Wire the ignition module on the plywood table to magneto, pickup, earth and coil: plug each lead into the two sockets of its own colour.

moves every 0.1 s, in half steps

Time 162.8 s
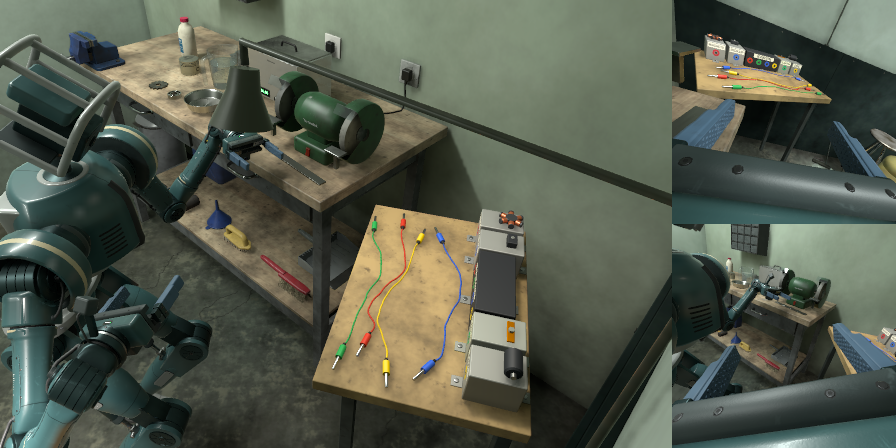C539 R423665409518507598591460486110e372723361 L456691557568507427428488431110e375744573

hold
R500498500 L500498500
R500490500e500490500 L500490500e500490500
R500478500e500478500 L500480500e500478500
R500470500e499468502 L500470500e498468499
R500462500e500462500 L500462500e500460500
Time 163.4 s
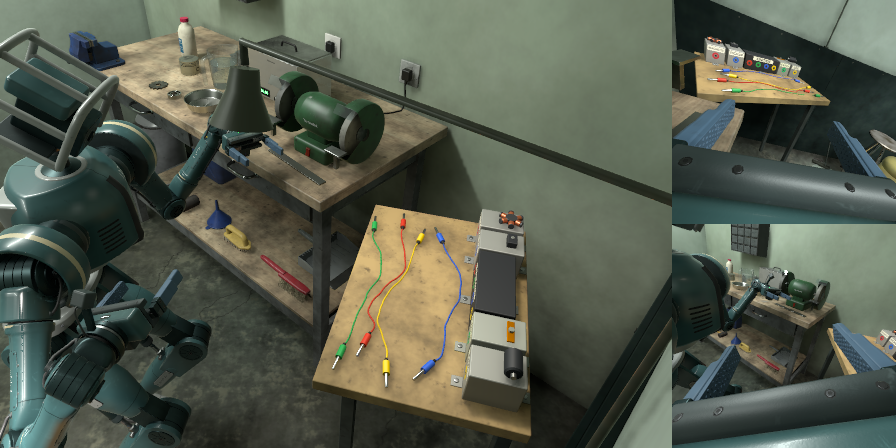C539 R423660409518507598591460486110e372719361 L456687557568507427428488431110e375740573

R500454500e502454497 L500452500e502456504
R500448500e504450495 L500448500e505454506
R500452500e502454497 L500454500e503456502
R500458500e500460500 L500460500e500460500
R500460500e500460500 L500460500e500460500
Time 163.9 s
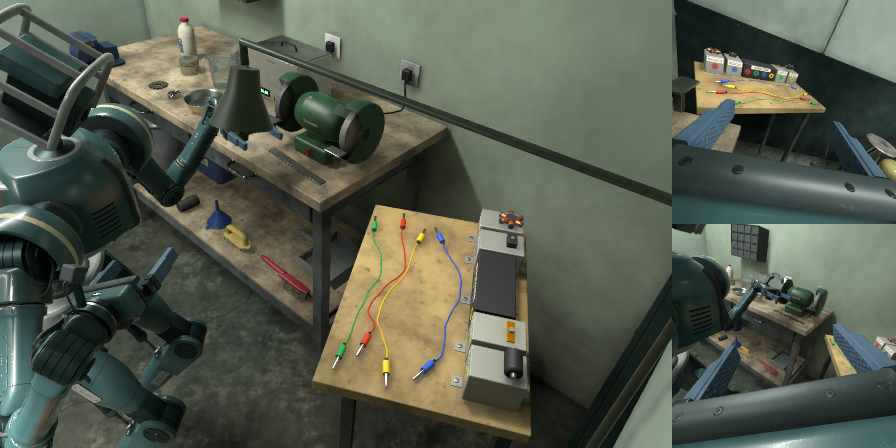C539 R423648409518507598591460486110e373707360 L456675557568507427428488431110e376728574

R500458500e500460500 L500458500e500460500
R500462500e499460502 L500460500e500460497
R500460500e499460502 L500460500e498458499
R500458500e500458500 L500458500e500458500
R500458500e500460500 L500458500e500458500
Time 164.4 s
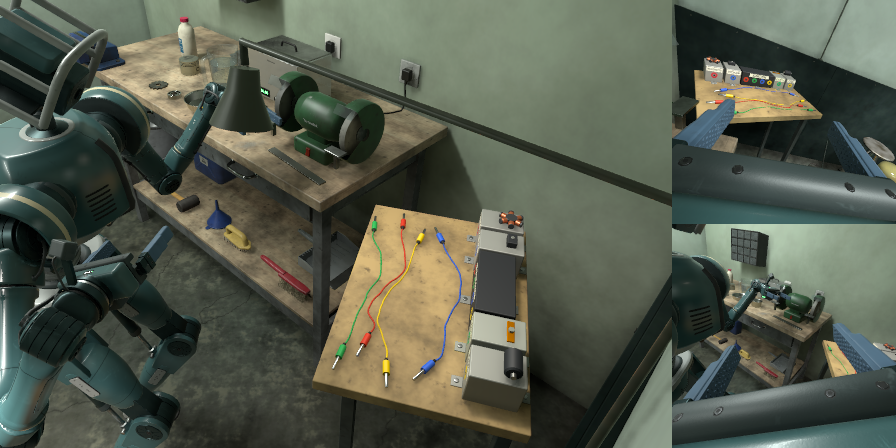C539 R423636409518507598591460486110e373695360 L456663557568507427428488431110e376716574

R500458500e500460500 L500458500e500458500
R500458500e500458500 L500458500e500458500
R500458500e500458500 L500458500e500458500
R500460500e500458500 L500458500e500458500
R500460500e499460502 L500460500e498460499
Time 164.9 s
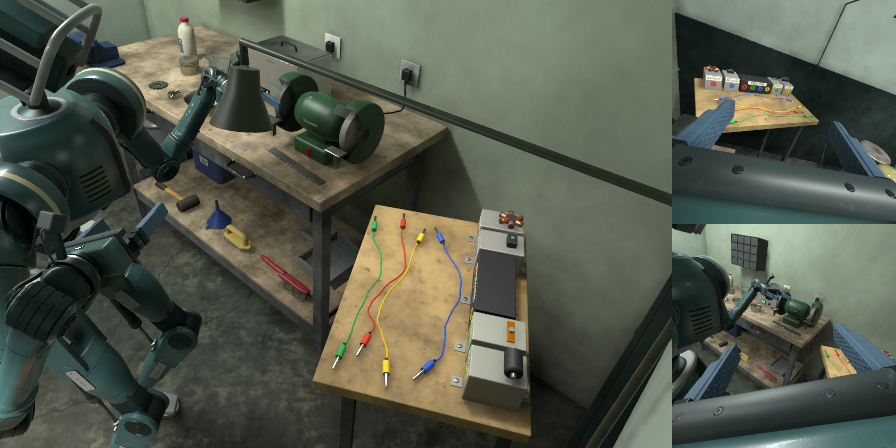C539 R423625409518507598591460486110e373684360 L456652557568507427428488431110e376705574

R500458500e500460500 L500460500e498460499
R500458500e500460500 L500460500e500460500
R500462500e500460500 L500460500e500460500
R500462500e499460502 L500460500e501460498
R500460500e499460502 L500460500e500460497
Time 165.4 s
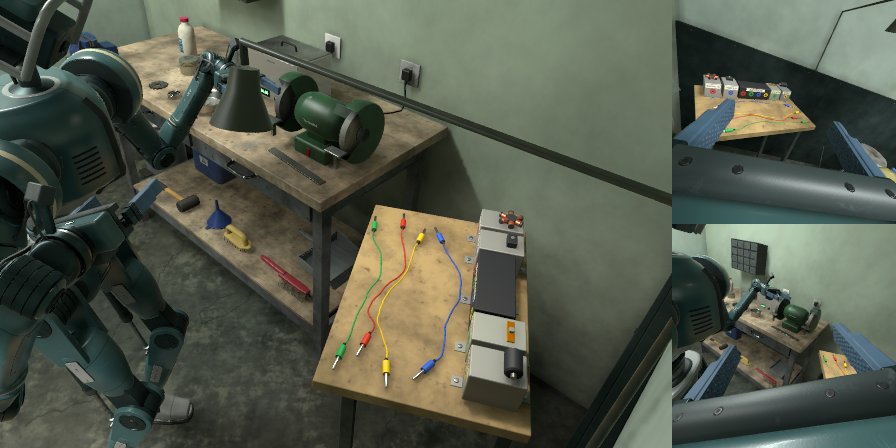C539 R423614409518507598591460486110e373673360 L456641557568507427428488431110e376694574

R500466500e498464503 L500466500e496462495
R500476500e495472506 L500476500e493468492
R500486500e496484505 L500486500e496482495
hold
hold
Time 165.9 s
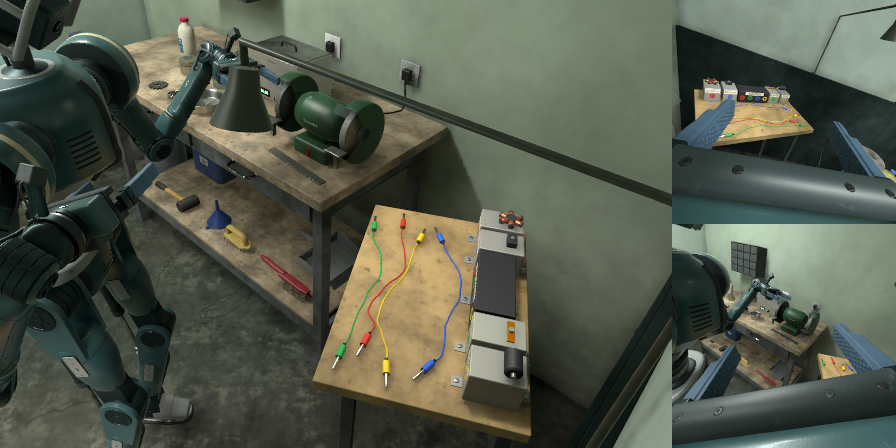C539 R423608409518507598591460486110e372667361 L456635557568507427428488431110e375687573

hold
hold
Le489494511
Le462482536
Le442468556
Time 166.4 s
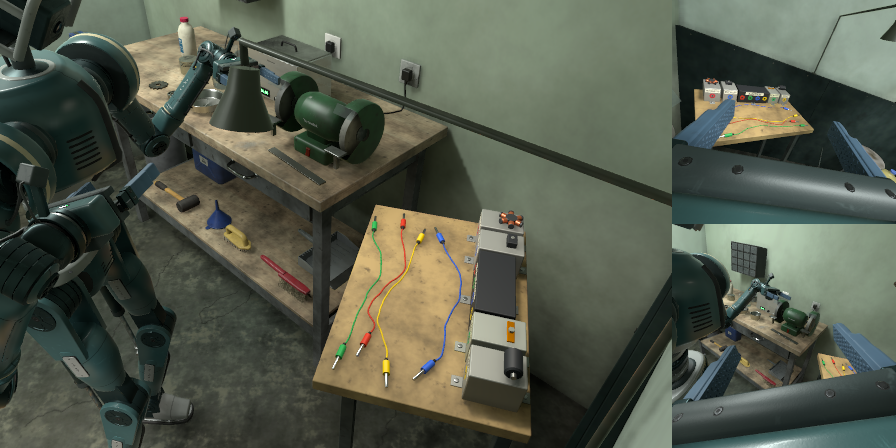C539 R424608409518507598591460486110e372667361 L456635557568507427428488431110e372686576

Le438460561
Le441452560
Le446448557
Le452444552
Le456440547
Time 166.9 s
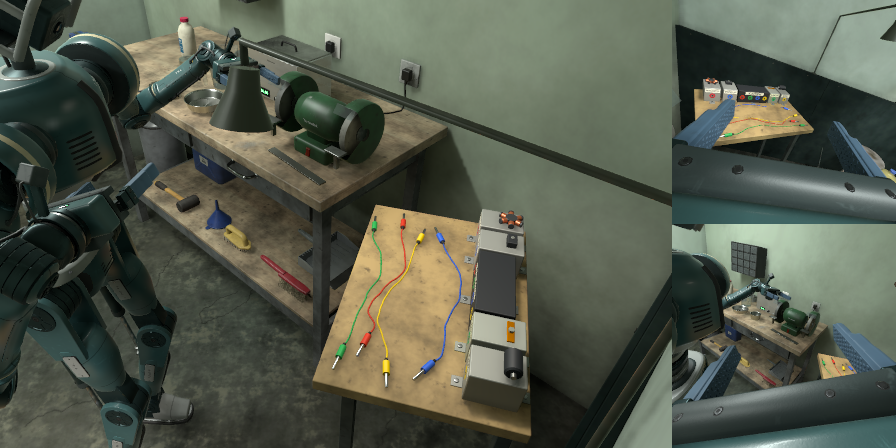C539 R423608409518507598591460486110e372667361 L456635557568507427428488431110e357673592

Le461436543
L500500497e468436538
Le473438535
Le478440531
Le487456520
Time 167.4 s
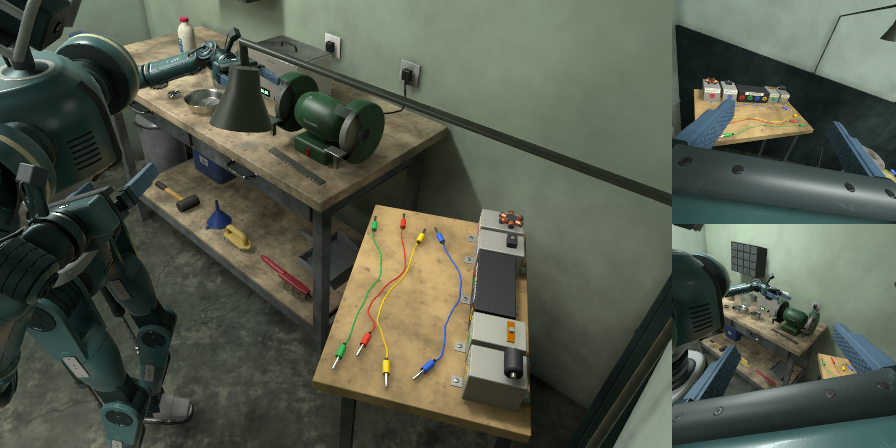C539 R423608409518507598591460486110e372667361 L456635557569507428428488431110e348656602

hold
hold
hold
R505498504505498506460 L509506485492502504460
R509496507511496511460 L521512463484502508460
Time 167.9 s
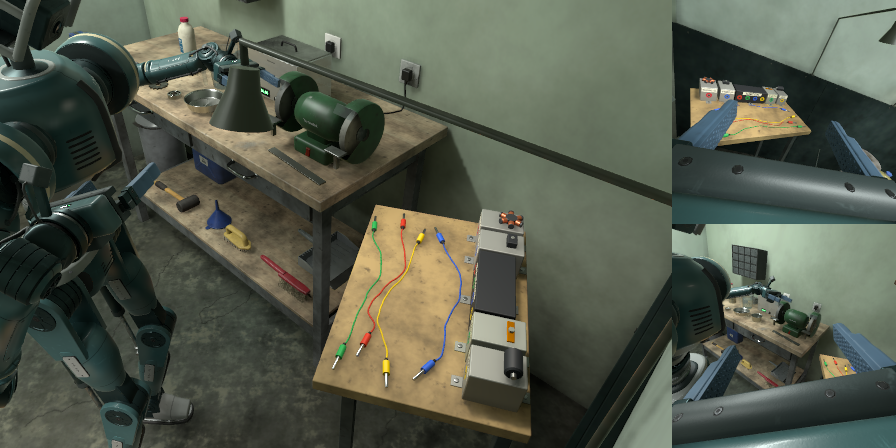C539 R424608410517505598592464486105e372667361 L458636555568506427428484432100e348653604

R517496511518494519460 L535520441479500511460
R522498514522492524460 L542528423473498515460
R525500517525494527460 L545532416472496516460
R525500517528496526460 L545534419475494516460
R525502517528496526460 L542534426482494517460
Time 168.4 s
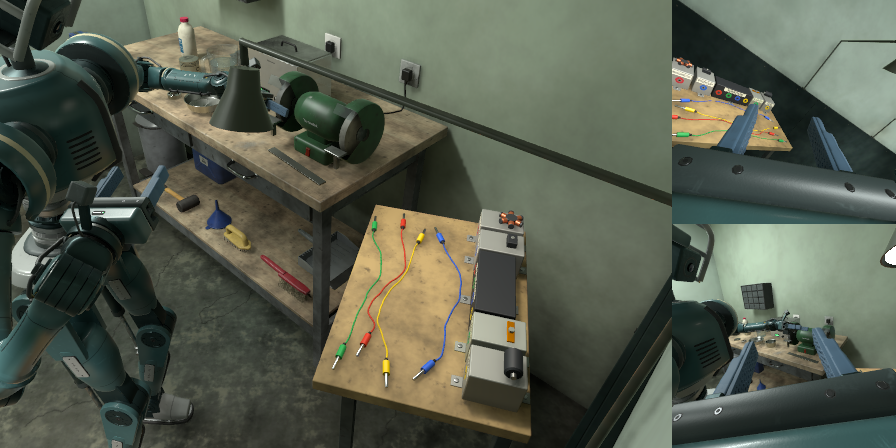C539 R430608414513486598598489486060e373670364 L469644534570498428434460437055e362651607

R525506517526498528461 L537532435488494516466
R526508515526502528500 L533528444492496514500
R527510518525504527500 L529526452495498514500
R527512518525506527500 L525524458497500513500
R527514518525508527500 L521522463500502513500
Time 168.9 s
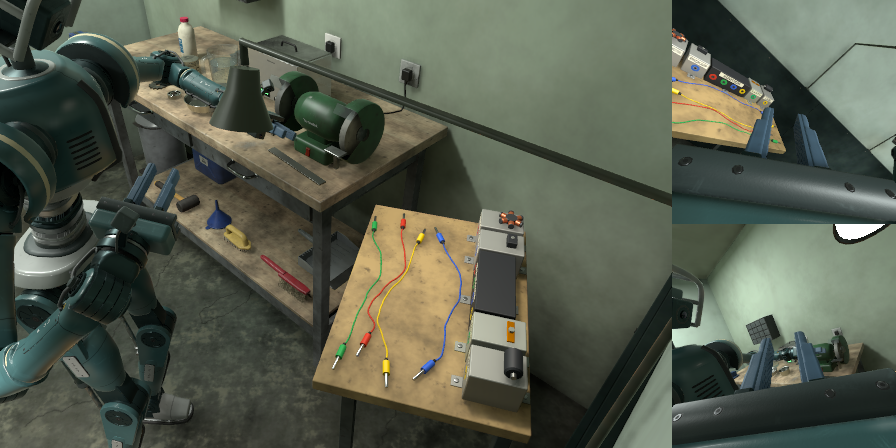C539 R437610419522467592597518484026e369677370 L477651520571503430441448438026e380646608

R529514518523512526500 L514518468502502514500
R530516520522514527500 L509518479505502516500
R533520523521514529500 L502518484508502516500
R534522524519516527500 L499518492509502515500
R536524525516518528500 L494518495509500515500
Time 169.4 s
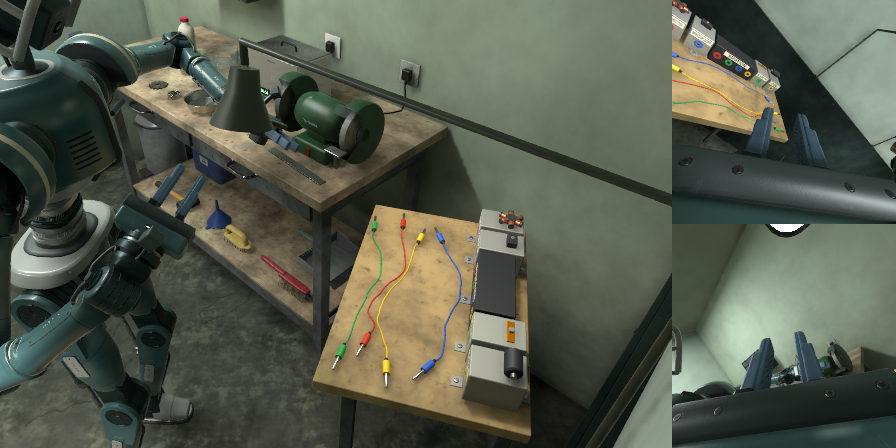C539 R446616425543459580586546477026e362681375 L479656515569517429448444436026e392633609

R539526528516518528500 L491518495511498516500
R544530531514518528500 L488518493512496517500
R547534534511520529500 L486520492515492519500e520458497
R552542538506518528500e500480474 L486520492520488520500e525458491
R555550543504516528500e532428429 L485518491524486521500
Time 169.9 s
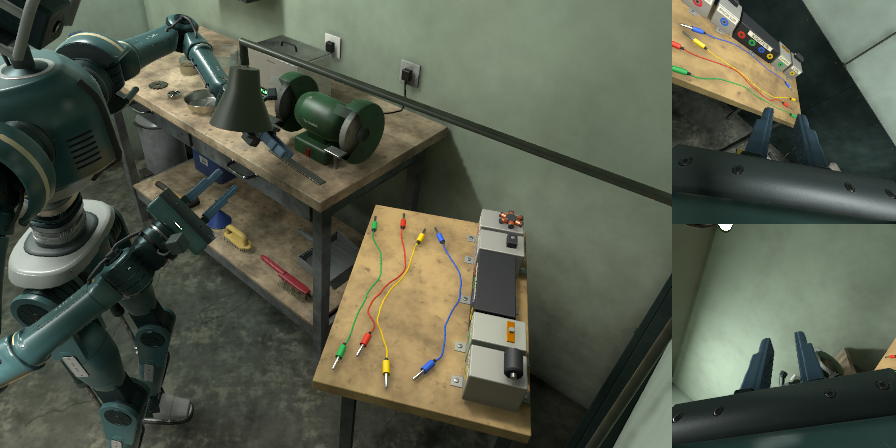C539 R458625435566465567566569471026e360678371 L475660513569537439462446425026e397620608

R549552541498514526500e550390400 L487514490525486520500
R541556529492512524500e557380410 L489514491525486520500
R530550520488508521500e559380434 L488510493525484520500
R525556510483510525500e551388451 L487508497528482519500e547452465
R519554502479510524500e540404468 L488508496528482519500e552448459
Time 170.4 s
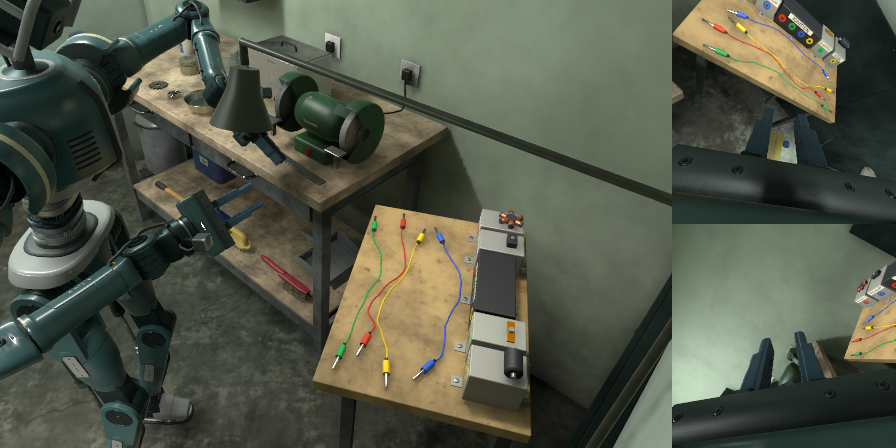C539 R467640442578488562546578457026e375649351 L472663512568563462483462409026e408609602

R511552499476510524500 L491506495528482516500
R506548499473510525500 L491506495528482516500
R504546501473510525500 L490508497528482516500
R504542501473510525500 L488508496529480515500
R502536501472510524500 L489508494529480515500
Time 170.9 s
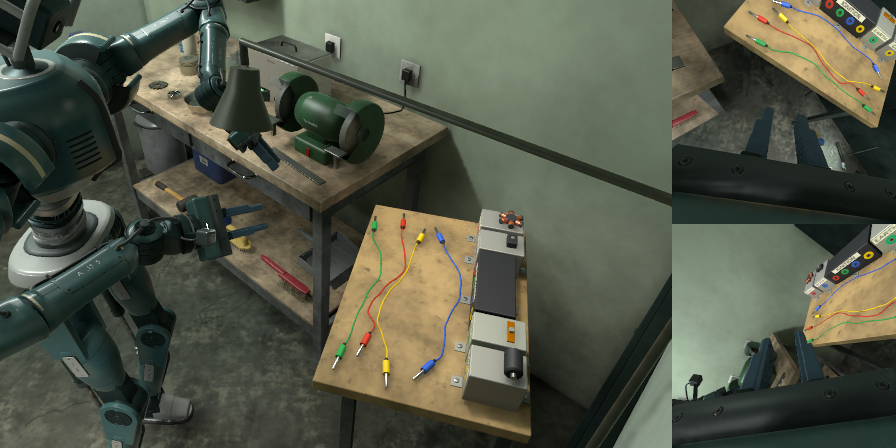C539 R469652441582520553524572435026e383634349 L469665511561579492504487401026e422597587

R502532501472510524500 L491504495524484511500
R502530501472510524500 L490504497519488507500
R499526502472510524500 L493502499512492504500
R496524499469508524500 L498500499
R494522498469508524500
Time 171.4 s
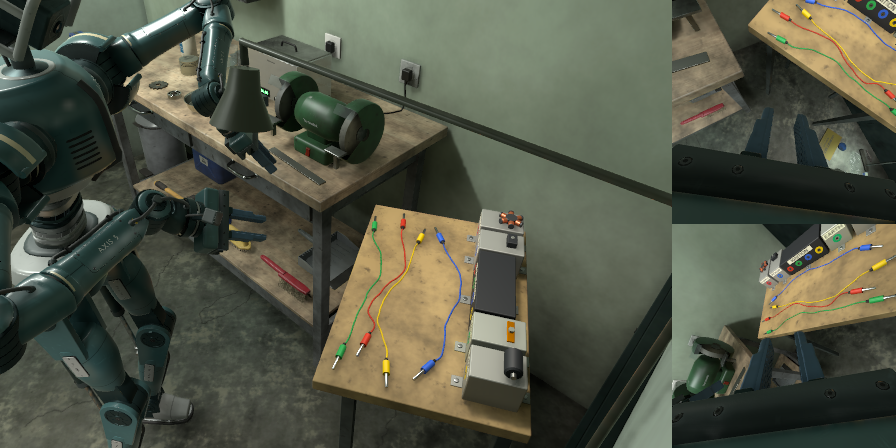C539 R469659441579550536504554416026e393628352 L468666510557582507512500401026e429593576

R494520498470510522500
R494518498473510522500
R494516495472510524500
R492514494470510522500
R491512495468510521500
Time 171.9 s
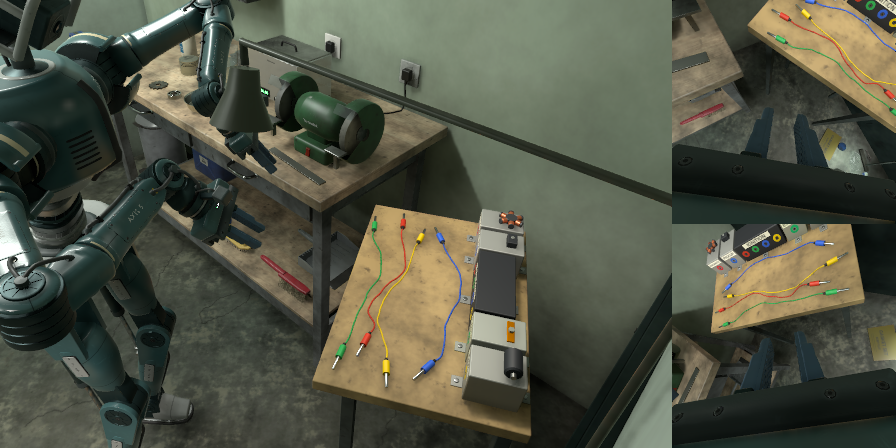C539 R467664440568572512488527405026e407624359 L468666510557582507512499401026e429593576

R491512495470510520500
R488512496470510520500
R490510497474510518500
R492506497479508514500
R494502498487504507500
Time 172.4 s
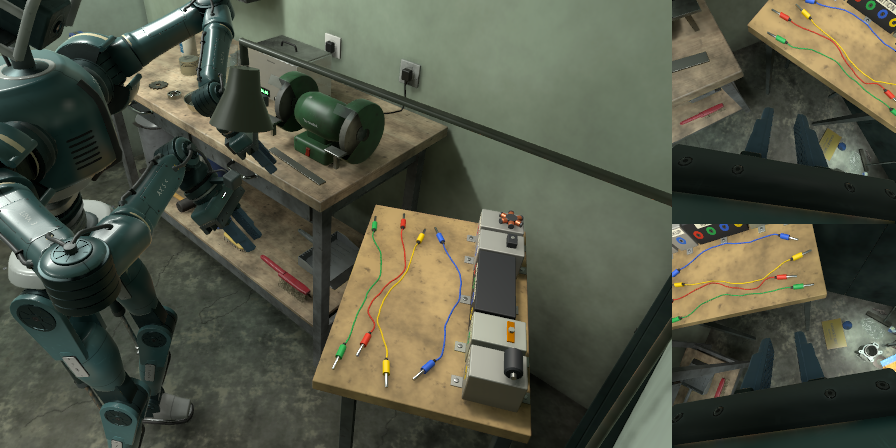C539 R464666438556582488478501402026e419620370 L468666510557582507512499401026e429593576

hold
hold
hold
hold
B503501499
B511504496
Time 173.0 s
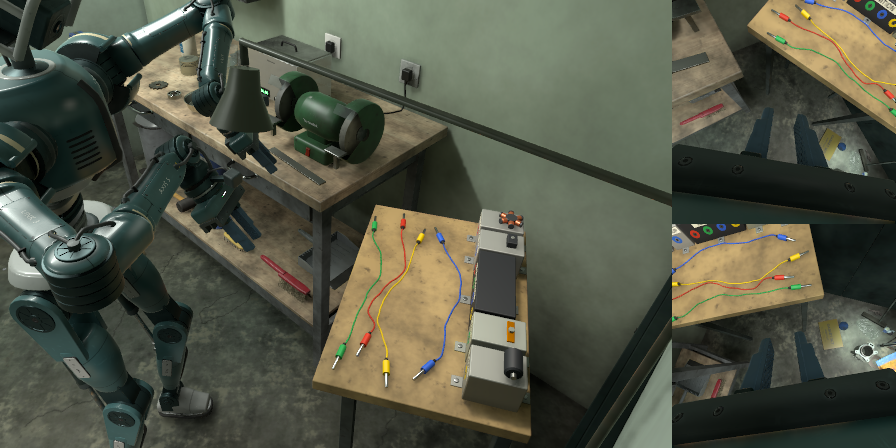C539 R464665438556582487478500403026e420620371 L468666510558582506512499401026e429593576

B522507492
B532511488
B541514484
B550517481
B556518479
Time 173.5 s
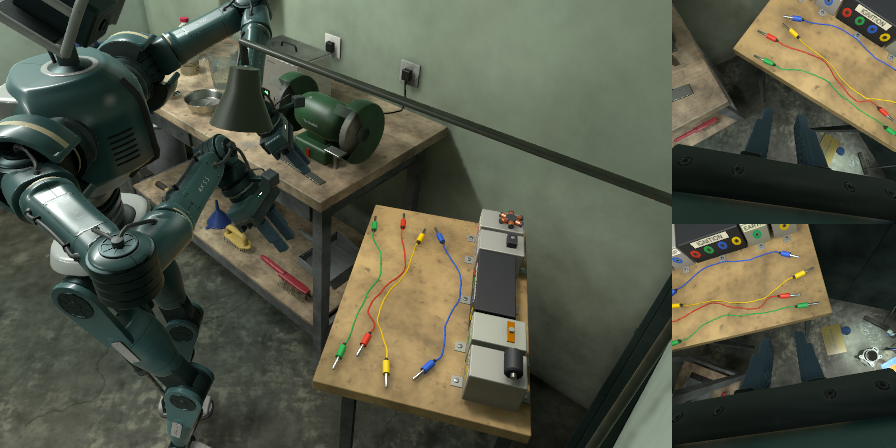C539 R483665438555582484472500404026e434620373 L491666509558582503506499400026e452593577

B560519477
B563520476
B563521476
B562520477
B558519478
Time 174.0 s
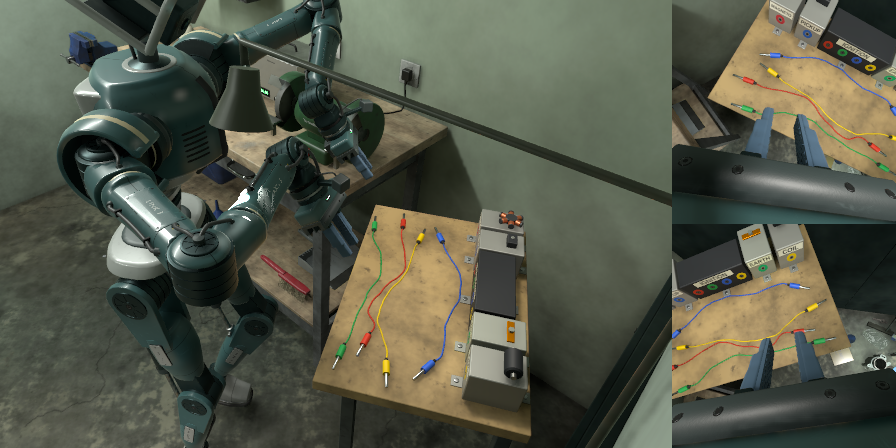C539 R514666435554582479464500407026e458620375 L528666505558582498498499400026e495593576

B553517480
B545515482
B537512485
R497498500500500500500 B528509489
B517506494
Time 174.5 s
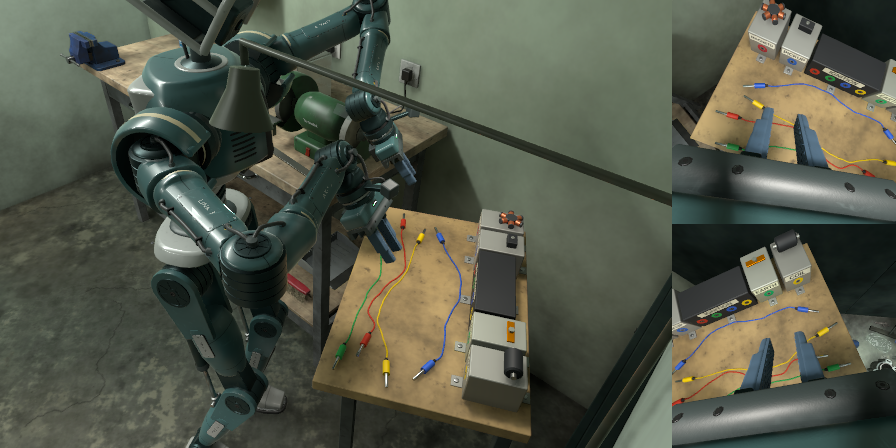C539 R533666431552582476459500409026e475620374 L551666500557582495492499400026e524593573

hold
L494498501500500500500
R496498499
L500500500
hold
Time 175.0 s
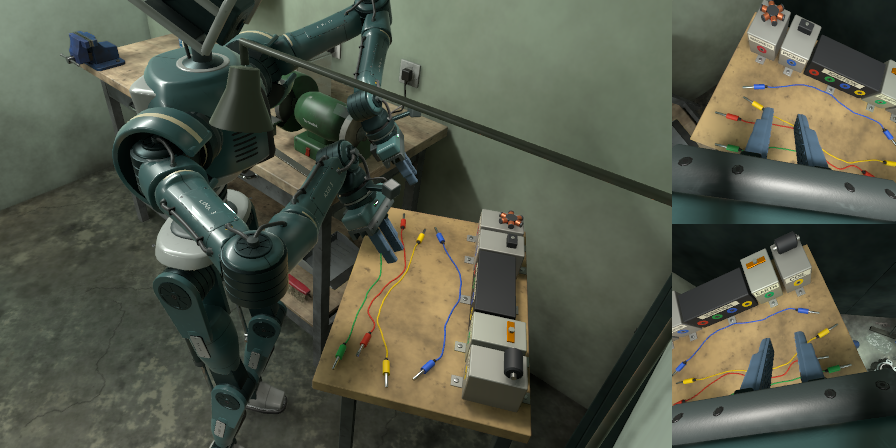C539 R533666431552582476459500409026e476620374 L551666501557582495492499400026e526593573

hold
hold
hold
hold
R502506497502506501500 L504506501500494500500
R506510495500512503500 L508512503500488500500
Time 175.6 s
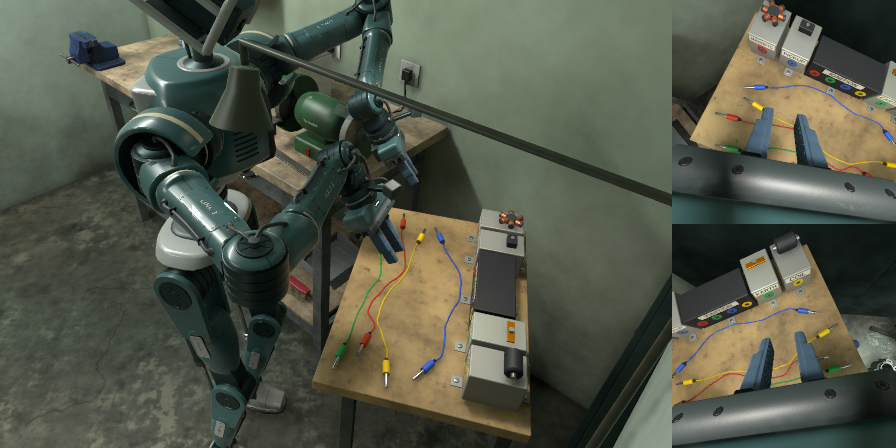C539 R533666431552582476457500410026e476620374 L551666501557582496494499400026e527593573

R509520492502520504500 L512520504502480501500
R514528488504528505500 L518528506500472503500
R517532485505534506500 L521534506499466502500
R517534485505534506500 L522536507499464502500
R515534484505534506500 L522534507499464502500
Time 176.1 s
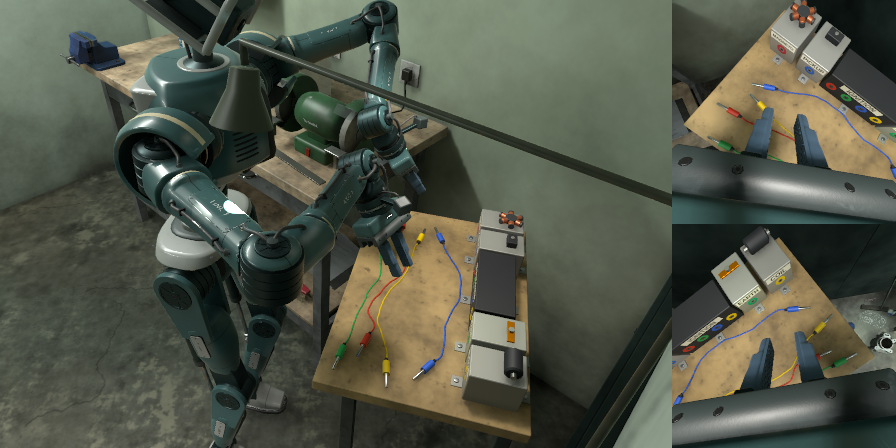C539 R537673428540585466435500424026e481624379 L556674502555583511520499402026e530598565

R515534484506536505500 L522534507499464502500
R517534485506536505500 L522534507500464503500
R517534485506536505500 L522534507500466503500
R517532485506534505500 L522534507499466502500
R518534483508534503500 L522536507499464502500
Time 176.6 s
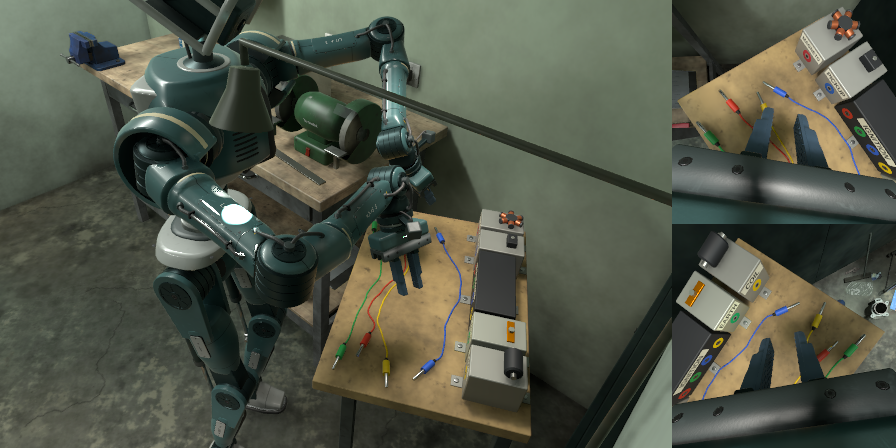C539 R541683423523589460414500450026e486629383 L562684504547584528551500414026e534605557

R518534483508536503500 L522534507499464502500e507524468
R515534484508536503500 L522534507499464502500
R517532485508534503500 L522534507499466502500
R517534485509534502500 L522534507500466500500
R517534485507536501500 L522536507498464499500
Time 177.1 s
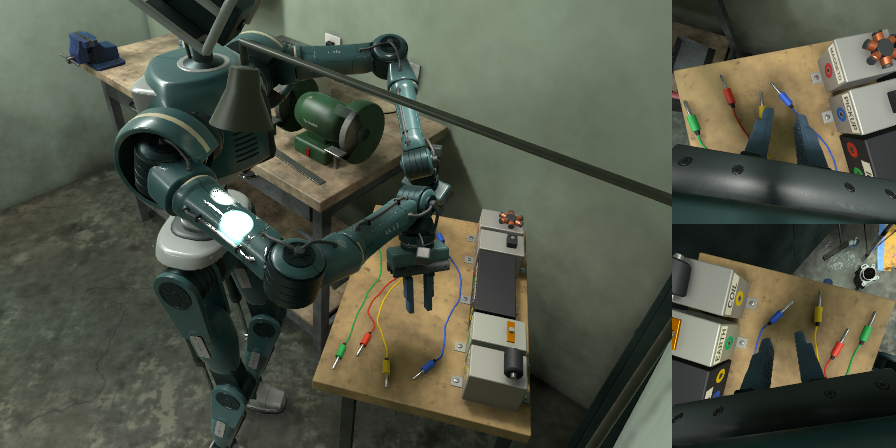C539 R546692419507592462402500481026e488635388 L568693506534585541577500436026e535613550

R516534482507536501500 L522536507497464500500
R518532483508534499500 L522534507499464502500
R517534485508534499500 L522534507499466502500
R517534485508536499500 L522534507497466500500
R517534485508536499500 L522536507497464500500
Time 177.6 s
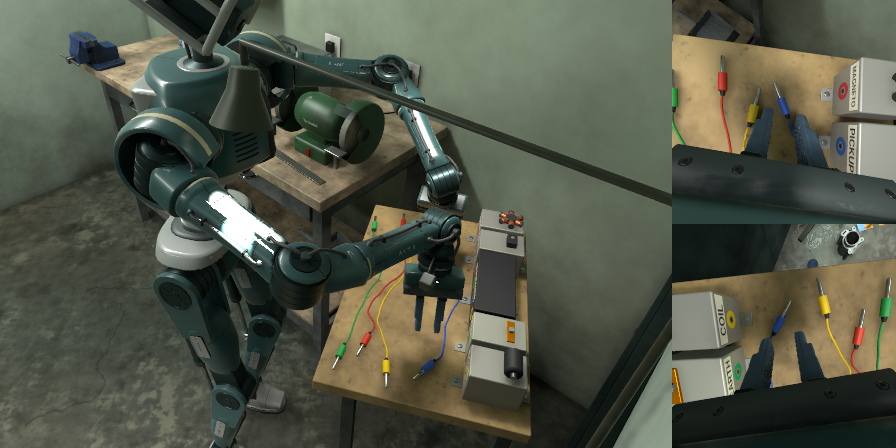C539 R550701415495595468401500515026e490640392 L574703508518586549594500465026e536623543

R517532485507534498500 L521536506497464500500
R515534484507534498500 L516536505497466500500
R514534485507534498500 L510536503498466499500
R513534490508534496500e506510515 L506536502498468499500
R508536493508534496500e503512512 L503528500500478500500
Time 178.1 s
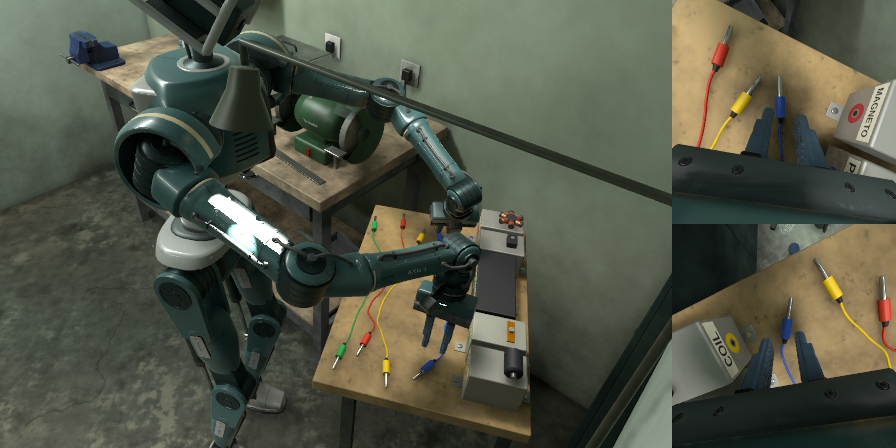C539 R554710411488597478411499546026e492644397 L578713510501586550600500498026e533634534

R504534495505532496500e501514511 L500518500500486500500
R503526500505524496500
R502518501502514497500 L500502500498498499500
R500508500501506498500
R498502499500502500500 L502500501500500500500
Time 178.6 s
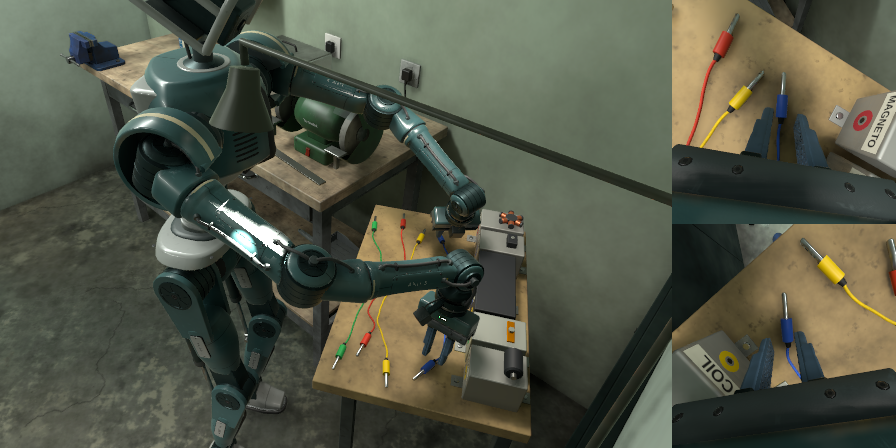C539 R555717411487598484422500562026e492647399 L578715510498587550600500505026e533636532

hold
L500500500
R500500500500498500507
R499504502495494504500 L499504502500496500500
R496508505489488507500 L498510506497490500500
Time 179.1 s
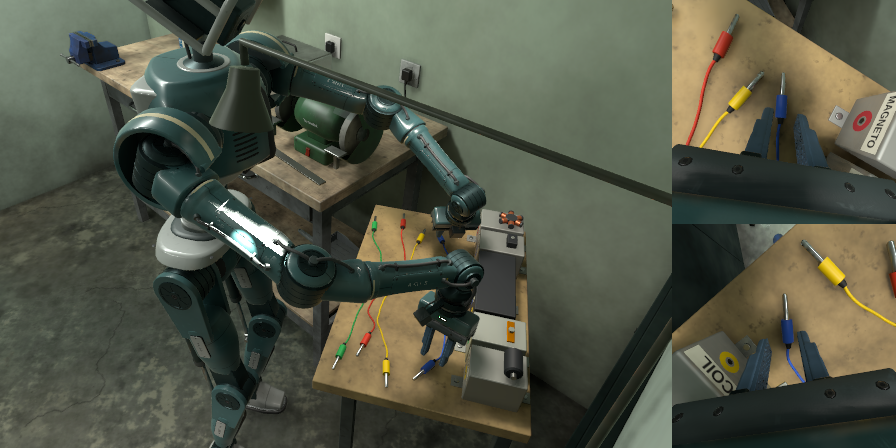C539 R554717410486597482421500561033e492647399 L578715510497587550600500506026e532636532

R494518505485482509500 L496520512496486499500
R492528501483478512500 L496526515496484499500
R492534497484482511500 L497530513497486500500
R495530494491490505500 L497528510497490500500
R496520495496496502500 L498520506
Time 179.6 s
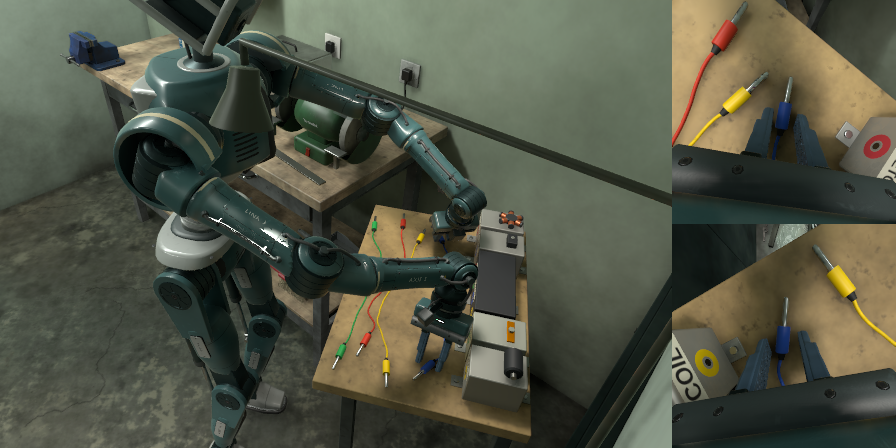C539 R553724410482593468413500548033e495649406 L577722513492588546598500518026e531641533

R500510497 L499510504
R498510499 L500504500
hold
hold
R498510499500500500467 L500504500500500500474
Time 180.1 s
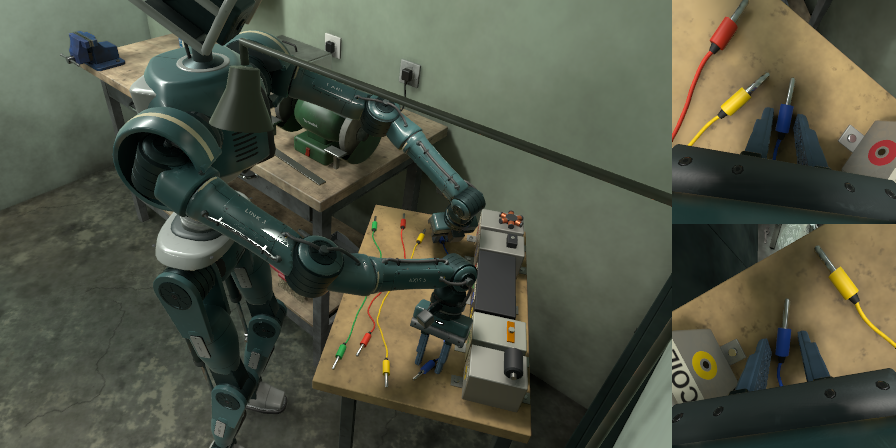C539 R553724410482593467412500548033e495649407 L577723514491588546598500518025e531641533

hold
hold
L504504501
hold
hold
R504504495 L504500501
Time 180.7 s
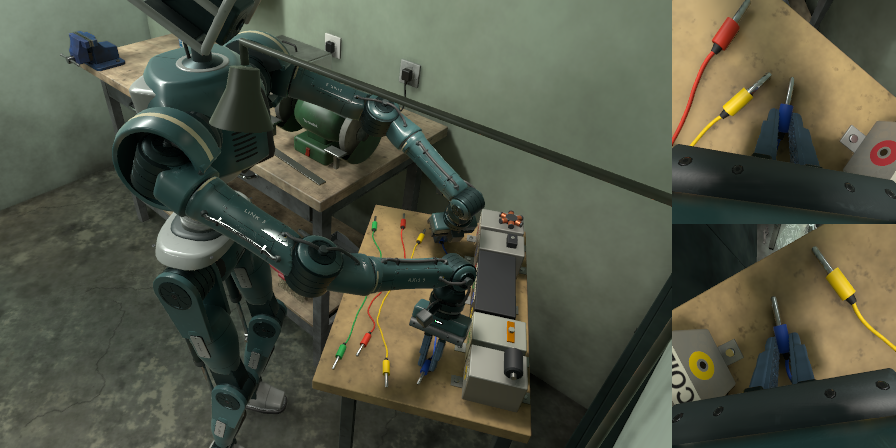C539 R552724411481592467412499548014e495650407 L576723513491588546598500518014e531642533

R504498495498498499500 L504492501500502500500e506484502
R506482499500492497500 L504476498500508500500e510472513
R504462511501484498500 L501458493500518500500
R504454524500474500500 L499454492500526500500
R509460535500468500500 L499460489500532500500
